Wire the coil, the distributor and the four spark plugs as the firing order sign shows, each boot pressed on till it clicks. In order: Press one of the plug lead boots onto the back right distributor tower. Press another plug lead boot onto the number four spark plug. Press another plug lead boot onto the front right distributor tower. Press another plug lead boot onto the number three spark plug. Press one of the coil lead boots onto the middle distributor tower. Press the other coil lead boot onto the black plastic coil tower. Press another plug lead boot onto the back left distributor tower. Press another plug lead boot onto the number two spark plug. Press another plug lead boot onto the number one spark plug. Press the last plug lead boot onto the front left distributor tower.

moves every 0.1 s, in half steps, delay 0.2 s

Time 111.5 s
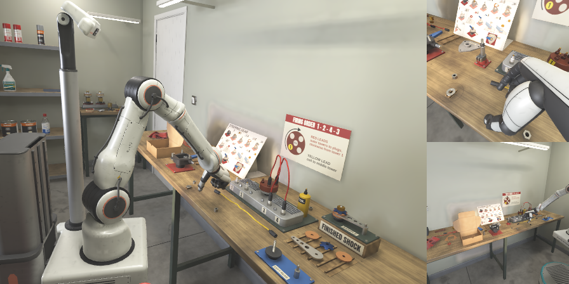C516 R509651567468588535573500568045t522521676i521612676m509562605r486557594l470556584e453527466

hold
B501500500
B510503500
B524507500
B537510500
B541511500
B534509500
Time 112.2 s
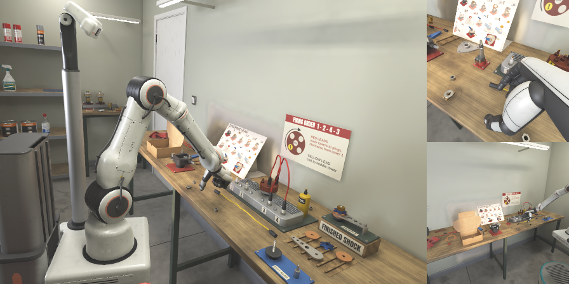C516 R514650571468588535573499568045t522521676i521612676m509562605r486557594l470556584e461527471

B519505500
hold
R493494495
hold
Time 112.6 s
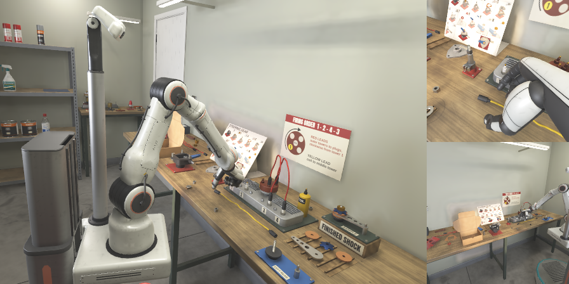C516 R527651577467588534573501568045t522521676i521612676m509562605r486557594l470556584e469527475

hold
hold
hold
hold
